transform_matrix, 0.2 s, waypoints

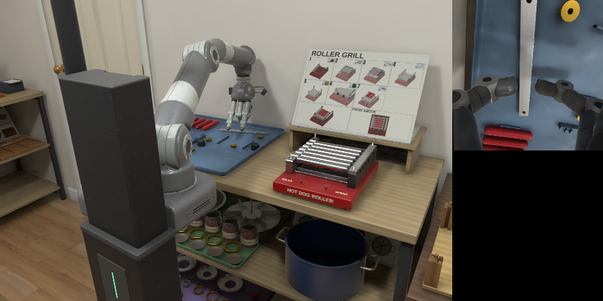R 746 238 56, -5 -1 -100, -95 -31 5, 22, tips 0 -25 158, 30 123 158, 0 20 159, -30 120 161. Base. Camera -592 -725 620, 72 58 -39, 61 -79 -5
matrix: 0.307 -0.951 -0.045 0.746 -0.952 -0.306 -0.014 0.238 -0.001 0.047 -0.999 0.056; gripper: 0.022; thumb: 0.000 -0.025 0.158; index: 0.030 0.123 0.158; middle: 0.000 0.020 0.159; ring: -0.030 0.120 0.161
base: 0.000 0.000 0.000

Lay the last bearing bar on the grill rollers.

matrix: 0.294 -0.955 -0.045 0.746 -0.956 -0.294 -0.012 0.238 -0.001 0.046 -0.999 0.021; gripper: 0.024; thumb: 0.000 -0.025 0.157; index: 0.030 0.125 0.157; middle: 0.000 0.022 0.160; ring: -0.030 0.126 0.156
base: 0.000 0.000 0.001
